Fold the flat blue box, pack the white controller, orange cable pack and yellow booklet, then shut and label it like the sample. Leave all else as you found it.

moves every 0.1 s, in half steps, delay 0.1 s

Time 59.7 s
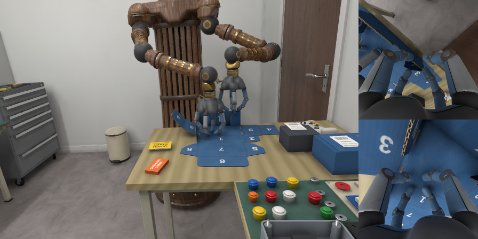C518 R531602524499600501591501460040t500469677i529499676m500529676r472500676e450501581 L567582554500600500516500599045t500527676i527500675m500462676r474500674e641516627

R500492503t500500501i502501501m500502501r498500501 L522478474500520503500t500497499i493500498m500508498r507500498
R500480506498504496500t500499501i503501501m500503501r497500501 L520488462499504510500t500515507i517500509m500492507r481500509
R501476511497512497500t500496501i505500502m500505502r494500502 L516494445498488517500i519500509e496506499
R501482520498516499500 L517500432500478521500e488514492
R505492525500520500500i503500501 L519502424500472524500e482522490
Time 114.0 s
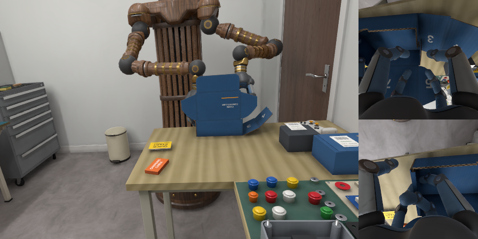C518 R517595542496600500553502416032t500420679i517500678m500472607r482498679e426516586 L570576530490591459582531548068t500543679i544500679m500456679r456500679e647511636

Rr504506498 L509488505506494500500e502486489
R498516506r506506497 L519482506513488501500e503476481
L530474505518480500500
L537470509521474500500
L540466509524472500500
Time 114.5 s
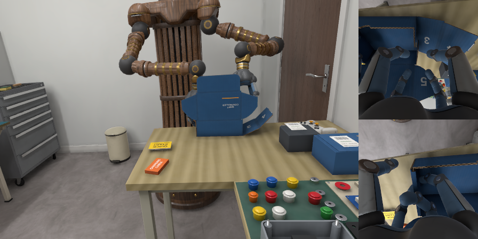C518 R518595542496600500553502415032t500420679i517500678m500472607r480501679e426516586 L575572531493594466577526558068t500544679i544500679m500456679r456500679e648507633

L540466509527472500500
L542466510527472500500
L542468510526472501500
L543472508524472503500e499472480
L549480505520470504500
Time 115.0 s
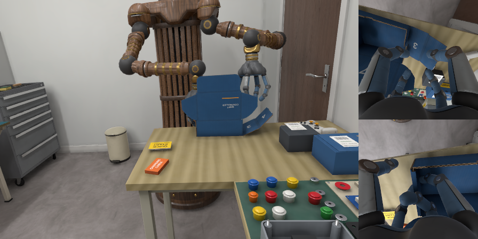C518 R517595542496600500553502415032t500420679i517500678m500472607r481501679e426516586 L587564534498599488558511581068t500544679i544500679m500456679r456500679e648499627

L550496501516470509500
L552512498511470515500
L553522494507468517500
L555526492503468518500
L555526492503468518500e502528525
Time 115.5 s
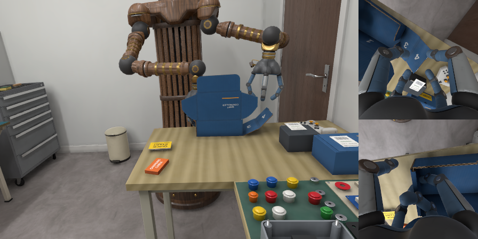C518 R518595542496600500553502415032t500420679i517500678m500472607r481501679e426516586 L601564535488599501531503595068t500544679i544500679m500456679r456500679e649501630

L555528492503468518500e500526521
L552528492503470518500e497530521
L552528492501470520500e496530520
L553528494503468518500
L553528494503468518500
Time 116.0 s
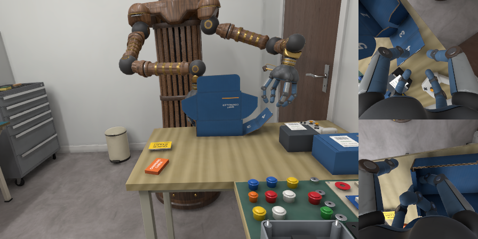C518 R518595542496600500553502415032t500420679i517500678m500472607r481501679e426516586 L615572532470595497501503600068t500543679i544500679m500456679r456500679e649509638

L542522494501474514500
L530516497501482508500
L514506499500490506500
hold
hold
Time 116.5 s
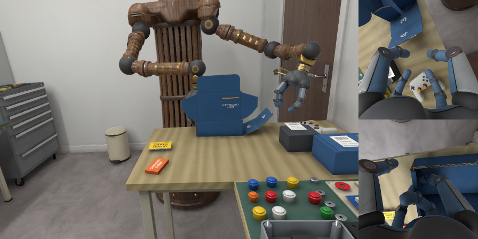C518 R518595542496600500553502415032t500420679i517500678m500472607r481501679e426516586 L625578530459591491480500598068t500544679i544500679m500456679r456500679e648514641

hold
hold
hold
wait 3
Lt500520501i508500500m500507501r507500501
hold
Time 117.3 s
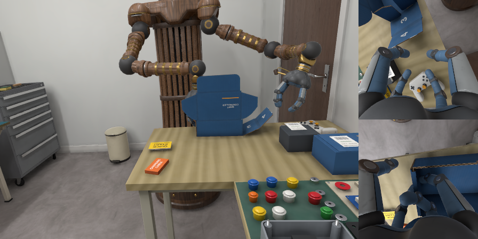C518 R518595542496600500553502415032t500420679i517500678m500472607r481501679e426516586 L626578530459591491480500598068t500545679i544500679m500456679r456500679e648514641

Lt500520500m500515494r507500501
Lt500516499i503500500m500515494r507500501
Lt500511499m500515494r507500501
Lm500514493r508500500
Lm500514492r509500499
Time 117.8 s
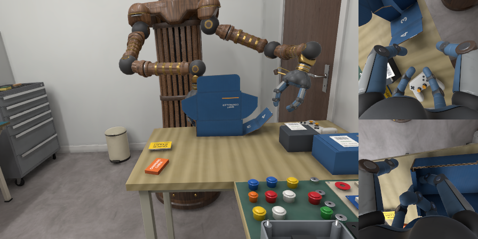C518 R518595542496600500553502415032t500420679i517500678m500472607r481501679e426516586 L625578530459591491480500598077t500574679i552500679m500477673r468500681e648514641

Lm500513492r509500498
Lm500513491
Lm500512490
Lm500512490
Lm500511489
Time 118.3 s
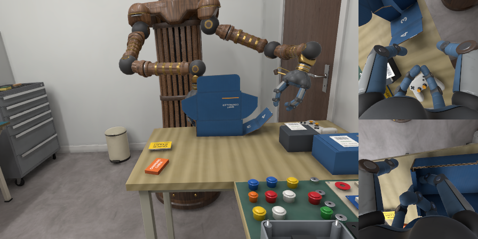C518 R518595542496600500553502415032t500420679i517500678m500472607r481501679e426516586 L625578530459591491480500598058t500575679i552500679m500497659r477500679e648514641

L497502503m500510489
L495522503m500510489
L490544505499500502500m500509488e489520498
L482558505498500506500m500508488e484530500
L475558507496500510500m500508488e480538504
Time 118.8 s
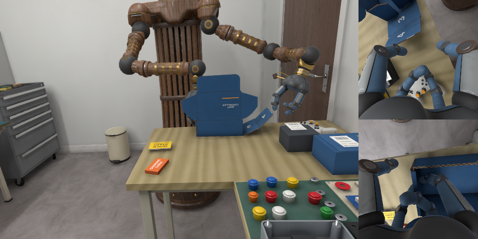C518 R518595542496600500553502415032t500420679i517500678m500472607r481501679e426516586 L624585531458590491480500598042t500575679i552500679m500513641r477500679e647517641

L462538510494500513500m500507487
L448514513490500518500m500506487
L441502515487500518500i501502500m500506487
L443496514486502517500i501504500m500505487
L446490514483502514500i501505500m500503490e484538537
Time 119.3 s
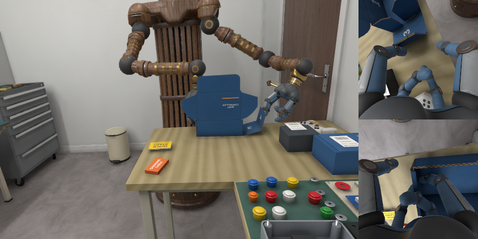C518 R518595542496600500553502415032t500420679i517500678m500472607r481501679e426516586 L612591533445582484479506598032t500575679i552500679m500523621r477500679e642528648

L449486516481502513500e483538544
L448484521479502511500i501500500e478542547
L442488524479502508500i501497500e472546550
L439494527482502505500i501495500e470544546
L438498525485502502500i500495500e471538539
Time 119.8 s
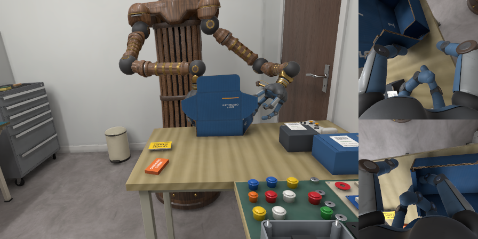C518 R517595542496600500553502415032t500420679i517500678m500472607r481501679e426516586 L597588537437572470480522595030t500575679i552500679m500525614r477500679e636540661

L436496521493500499500
L437490517500498497500i501502501
L437484514502494491500i501507501
L444480509503492487500i502511501
L448484489503498487500i510511503
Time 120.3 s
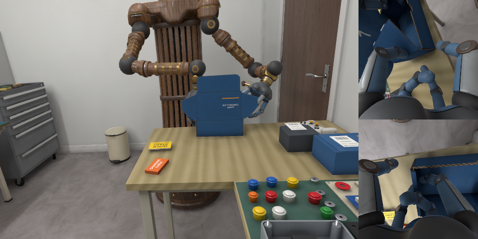C518 R518595542496600500553502415032t500420679i517500678m500472607r481501679e426516586 L581585542441573465477526594030t500575679i547496678m500525614r478500679e630547669

L457494470503504484500i513511502e514478441
L471500469505504483500i513506502e517472441
L480502483503504481500i508498501e514476454
L487502494501502480500i499489500e512480465
L487504499501500477500i489489498
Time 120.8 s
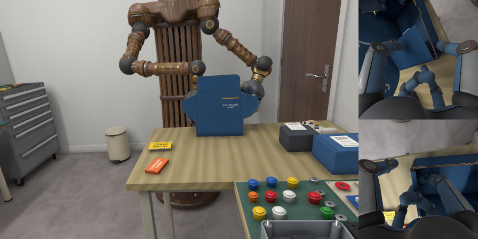C518 R518595542496600500553502415032t500420679i517500678m501472607r481501679e426516586 L572585536452582469483526595030t500575679i562506680m500525614r478500679e633542658

L492508501503500476500i484489497
L492510501503500476500i484491496
L492508501503498476500i485496496
L492506501503496476500i490504498
L492504501504494477500i497511500
